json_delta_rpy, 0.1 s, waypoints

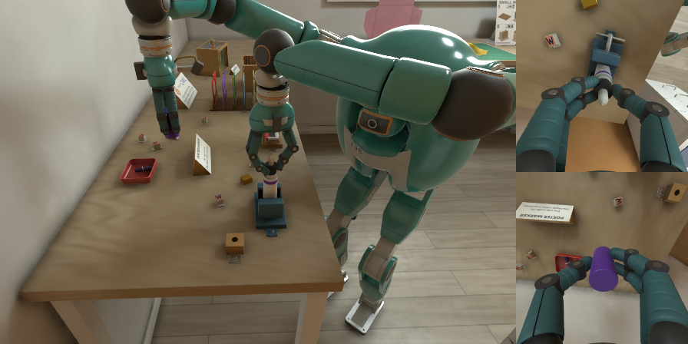R 590 -265 206, 0 0 -100, 49 87 0, 22, tips 0 -20 145, 12 18 146, -12 19 146. L 472 -74 135, 0 0 -100, -85 53 0, 14, tips 0 20 145, 12 -12 146, -12 -11 146. Base. Camera 867 296 501, -57 -59 -58, -72 69 0

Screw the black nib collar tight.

{"right": {"position": {"x": -0.2, "y": 0.2, "z": 0.0}, "grip": 0.06, "thumb": {"thumb_x": 0.0, "thumb_y": 10.7, "thumb_z": -3.9}, "index": {"index_x": 0.0, "index_y": -7.3, "index_z": -2.5}, "middle": {"middle_x": 0.0, "middle_y": -9.9, "middle_z": -2.6}}, "left": {"position": {"x": 0.8, "y": 1.2, "z": 1.4}, "rotation": {"roll": 0.5, "pitch": -0.4, "yaw": -19.3}, "grip": 0.00, "thumb": {"thumb_x": 0.0, "thumb_y": -15.7, "thumb_z": -6.4}, "index": {"index_x": 0.0, "index_y": 12.3, "index_z": -5.0}, "middle": {"middle_x": 0.0, "middle_y": 12.9, "middle_z": -5.3}}, "base": {"forward": -0.1, "left": 0.1, "turn_left": 0.0}}
